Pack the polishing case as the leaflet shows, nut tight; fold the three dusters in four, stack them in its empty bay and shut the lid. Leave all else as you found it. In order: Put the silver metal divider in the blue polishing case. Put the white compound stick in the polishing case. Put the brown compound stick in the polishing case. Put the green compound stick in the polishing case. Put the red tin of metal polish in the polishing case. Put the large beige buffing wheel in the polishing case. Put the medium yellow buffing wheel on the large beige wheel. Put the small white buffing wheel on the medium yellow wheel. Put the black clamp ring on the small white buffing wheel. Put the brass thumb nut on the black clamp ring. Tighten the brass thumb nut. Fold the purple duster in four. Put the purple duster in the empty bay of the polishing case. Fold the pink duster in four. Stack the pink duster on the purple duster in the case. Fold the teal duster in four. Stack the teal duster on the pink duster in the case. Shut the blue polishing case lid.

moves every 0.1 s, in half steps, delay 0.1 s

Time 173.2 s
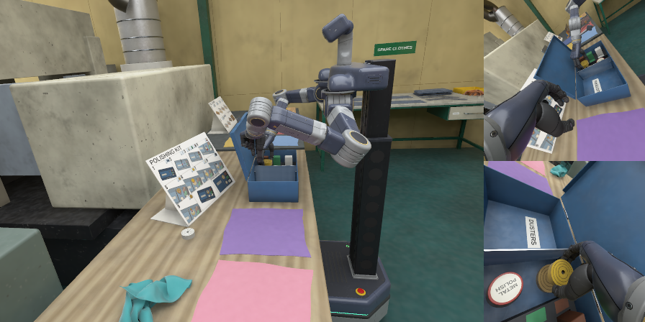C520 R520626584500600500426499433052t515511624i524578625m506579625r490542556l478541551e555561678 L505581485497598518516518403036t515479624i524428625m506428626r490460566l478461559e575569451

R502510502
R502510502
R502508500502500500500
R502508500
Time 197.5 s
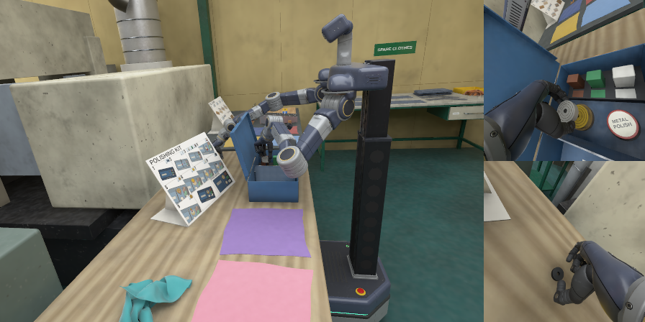C520 R446641638500600500400500492027t516518606i516576608m506544574r490540566l479539560e543562662 L520621584500600500543500409041t515482624i524427625m506427625r489457556l478458551e538590485

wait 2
L502500500
hold
L502502500
hold
L502502498
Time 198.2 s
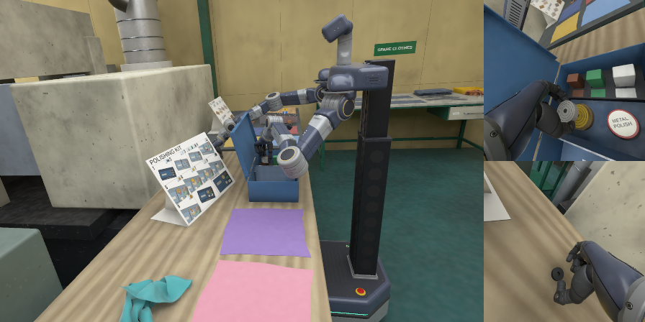C520 R446641638500600500400500492027t516518606i516576608m506544574r490540566l479539560e543562662 L520622584500600500542500409041t515482624i524427625m506427625r489457556l478458551e538590485

L502502498
L502502500
L502504500
L502504500
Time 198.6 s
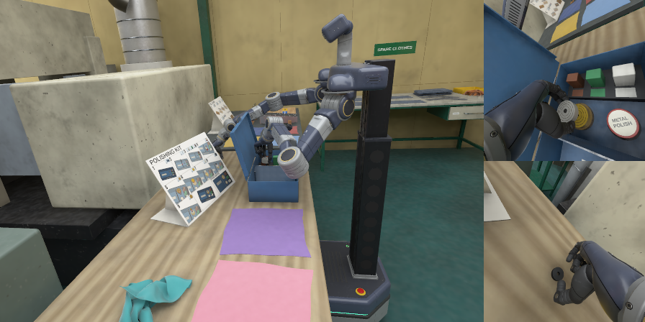C520 R446641638500600500400500492027t516518606i516576608m506544574r490540566l479539560e543562662 L520622584500600500543500410041t515482624i524427625m506427625r489457556l478458551e538591485

L502504498
hold
L502502500
L502504500
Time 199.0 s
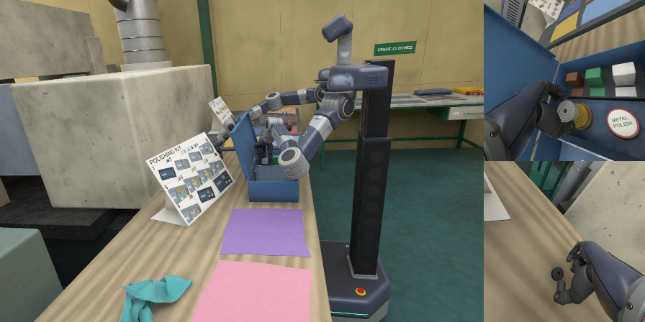C520 R446641638500600500400500492027t516518606i516576608m506544574r490540566l479539560e543562662 L520623584500600500543500409041t515482624i524427625m506427625r489457556l478458551e539591485

hold
hold
L502500500
hold
hold
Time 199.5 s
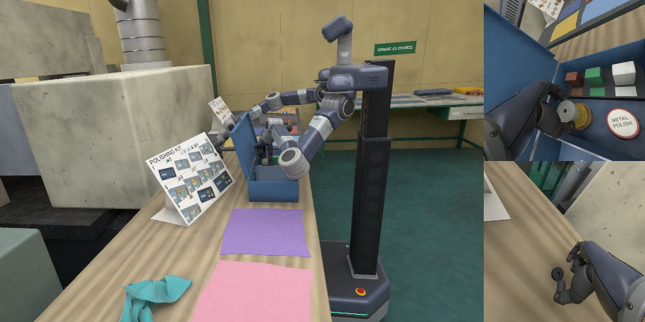C520 R446641638500600500400500492027t516518606i516576608m506544574r490540566l479539560e543562662 L520624584500600500543500409041t515482624i524427625m506427625r489457556l478458551e539591485

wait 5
L502500498
L502502498
L502504500
L502506500
